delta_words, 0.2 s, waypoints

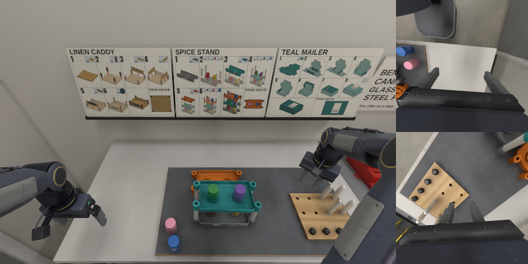R 425 612 408, -1 100 0, -76 -1 65, 37. L -347 570 242, 0 100 0, -100 0 0, 110. Base. Head 0 41. Camera 788, 0 66 75, 100 0 0

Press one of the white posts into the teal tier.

R right 93 down 26 away 13 cw 3 L right 0 B500500500 E499500
